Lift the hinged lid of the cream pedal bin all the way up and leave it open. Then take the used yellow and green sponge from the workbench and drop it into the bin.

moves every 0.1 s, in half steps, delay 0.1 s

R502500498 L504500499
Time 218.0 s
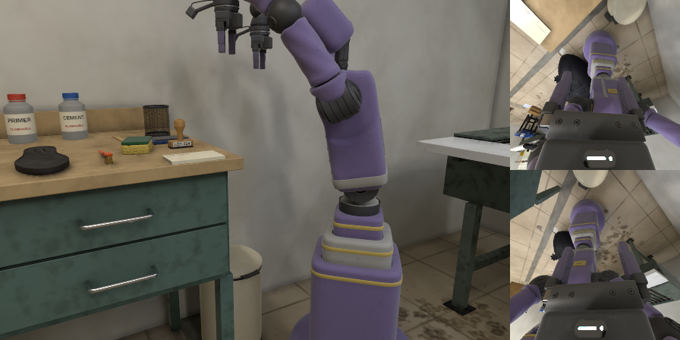C514 R506492570500600500527500596068e555466587 L483483511500600500527500596068e522464480

R502502498e489510504 L502504498
R502512498e479528512 L502512498e491516504
R500524500e474548517 L500524498e489528502
R500534500e470560517 L500536498e487540502
R502544500e472566517 L502544498e486546497
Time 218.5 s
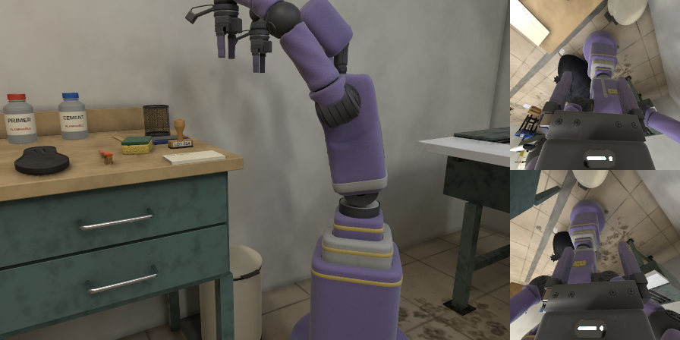C514 R505498571500600500527500596068e552475591 L483489511500600500527500596068e521469479

R502552498e479562516 L504552499e485548493
R502554498e486554511 L504556499e486548489
R502548498500500498500e489548506 L502548498500500498500e484548497
R502540498e489544504 L502540498e485546501
R502538498e489542504 L502540498e486544499
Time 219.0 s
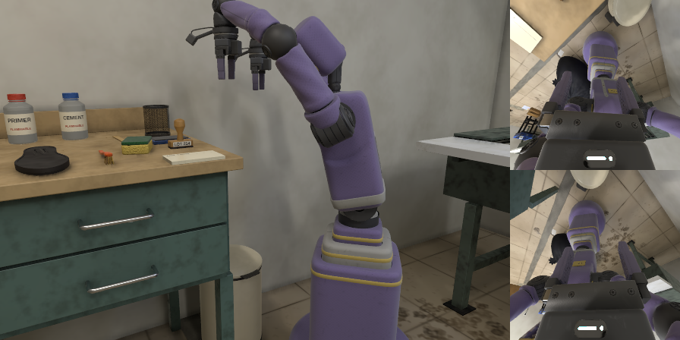C514 R505512571501600500527499596068e549490594 L483503512501600500527500596068e518481476

R502536498e491540502 L504538499e488542500
R502538498e491540504 L504538499e488542500
R502538498e491542504 L502538498e488542500
R502538498e491540504 L502538498e488542500
R504536499e491540502 L502536498e487542502
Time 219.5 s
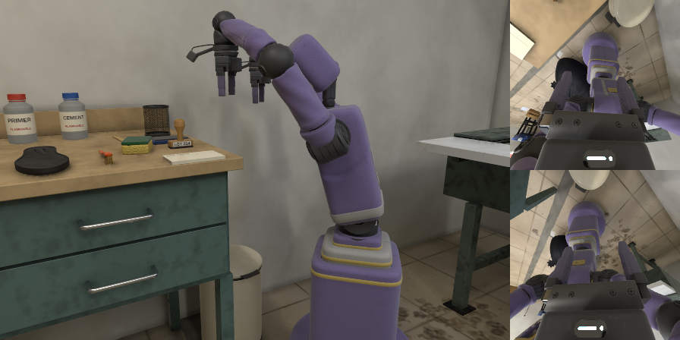C514 R505523571501600500527499596068e548501596 L483514512501600500527500596068e516492474

R502534498e491540502 L498540500e485544505
R502538498e489542504 L492548500498500498500e480548508
R502540498e491542504 L489552502499500496500e475550511
R504538499e491542504 L489554504499500494500e475550511
R504536499e491542504 L487554502499500494500e475550511
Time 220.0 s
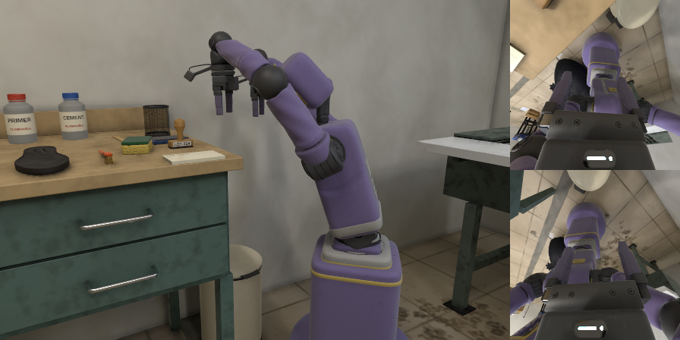C514 R505534571501600500527499596068e547512597 L480527512504600499527500596068e512504475

R504534499e491540504 L487550502499500496500e477550514
R504526499500500502500e492538500 L491540502499500496500e480546517
R505516497e492528498 L498526502e485534515
L500510500
R504500499
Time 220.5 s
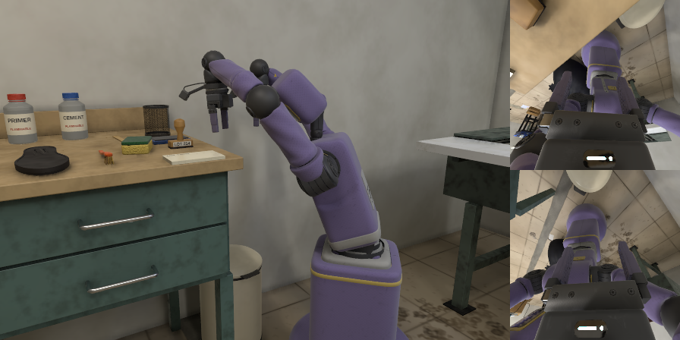C514 R506540570500600500527500596068e546520598 L477536513507600498527500596068e509514477

hold
hold
hold
R499516494502500500500
R498536489504500499460
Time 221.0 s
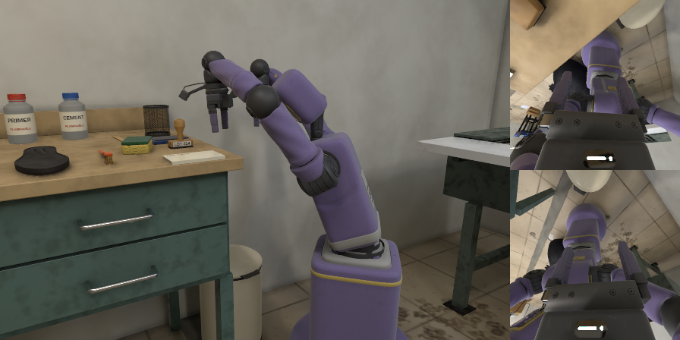C514 R506541570500600501527499596068e546520598 L477536513507600498527500596068e509514477

R495558485504500499460
R494574478506500499460
R495586475508498500460
R495592473508498500460
R497594473508498500465
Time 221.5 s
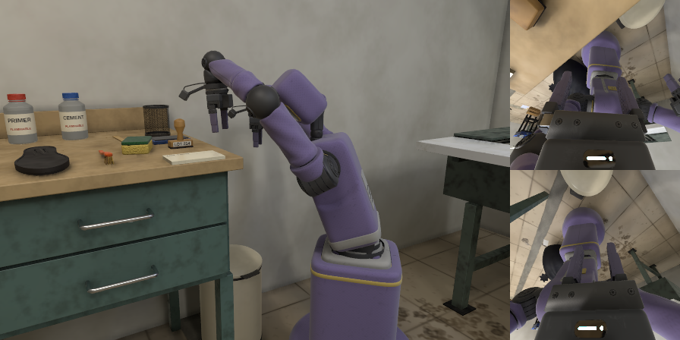C514 R504562564501600508526492596021e541525601 L477536513507600498527500596068e509514477

R497592473508498502500
R499592471509496504500
R501594472509496504500
R501594472509496504500
R501592472511496506500e448522465
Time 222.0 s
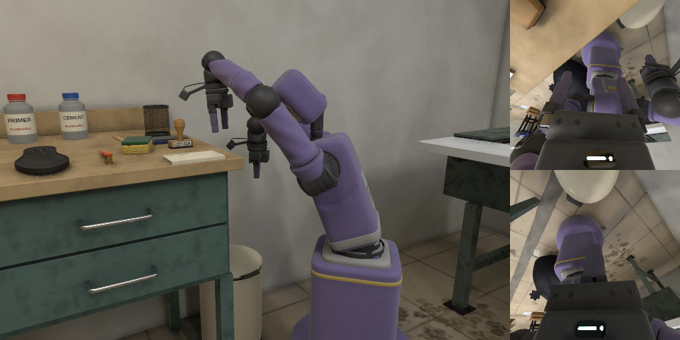C514 R503589557498598518523483596000e530531597 L477536513507600498527500596068e509514477

R503594472511496508500e447524459
R503594474511496508500e444534452
R503594476513496509500
R505594476512496511500
R504594478512494512500
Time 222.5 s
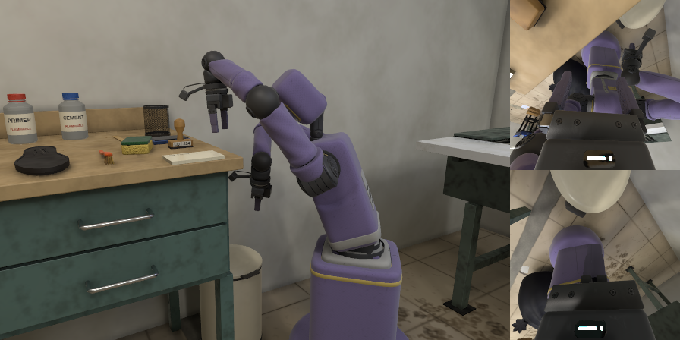C514 R504616550490595529521474594000e515541583 L477536513507600498527500596068e509514477

R504594478512494512500
R502592480514494513500
R501594484513494515500
R501594486513494515500e488598449
R500594488515494515500e502618468
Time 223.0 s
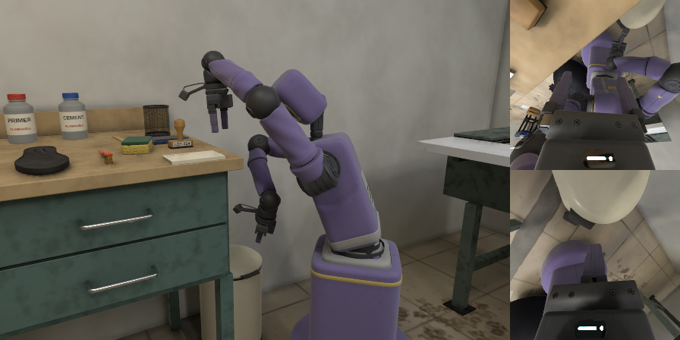C514 R504643544477589540520464591000e506563565 L477536513507600498527500596068e509514477

R500594490515494517500e518628479
R499594494515494519500e532622482
R498588498515494517500e543608480
R498578500515494517500e547590481
R497558504511496514500e542568486
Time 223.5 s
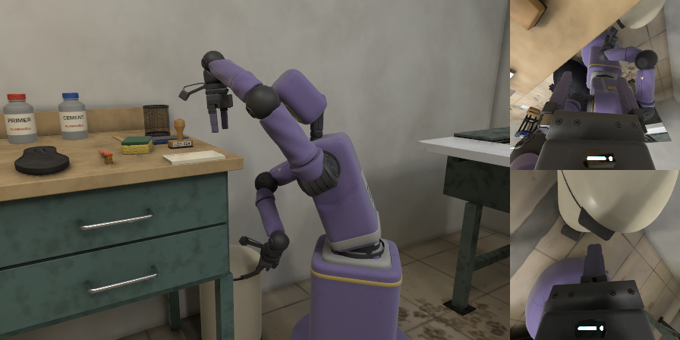C514 R504668542461577550521455587000e515594559 L477536513507600498527499596068e509514477

R497538506508496510500e532544494
R499518504e519522498
hold
hold
hold
hold
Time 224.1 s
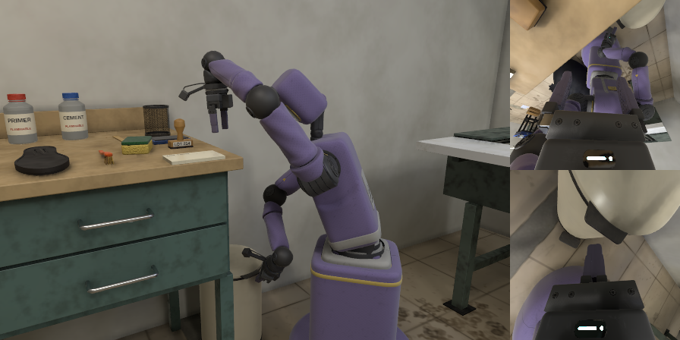C514 R503673542457574552522453585000e520600558 L477537513507600498527499596068e509513477

hold
R502498502
hold
R502498502
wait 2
R492510509e507510507
R484524517e514518511
R482528521500502500500e515518507
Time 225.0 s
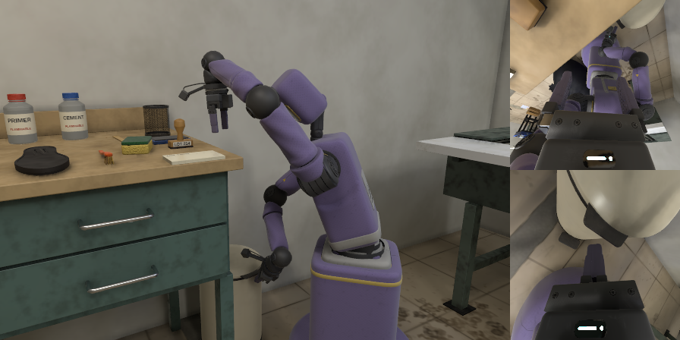C514 R501676544457574552522453585000e521602559 L477537513507600498527499596068e509514477

R484526519
R489514514
R495502507
R498490502
R500480500
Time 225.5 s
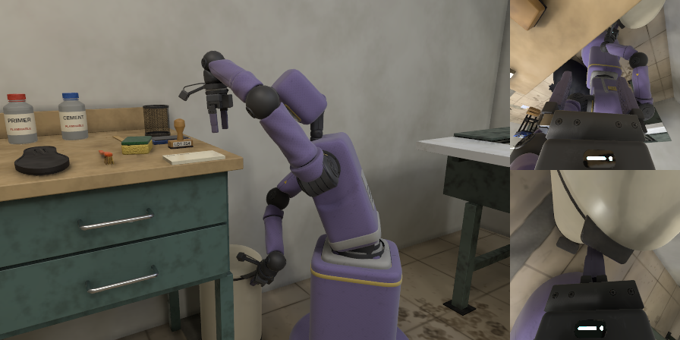C514 R499679547458574552522452585000e522603560 L477537513507600498527500596068e509514477

R502472500
R502464500
R502450502502500502500
R499436504
R495422507504502503500
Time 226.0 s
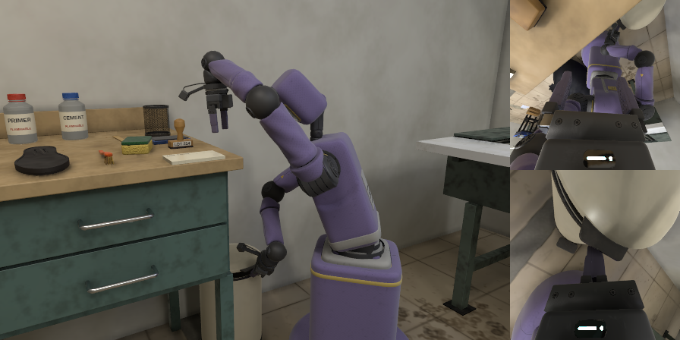C514 R499667548457573552522452585000e517596565 L477537513507600498527499596068e509514477

R489412514
R484408521504502501500
R479408526504502503500
R473412533504502503500
R470416539506502503500
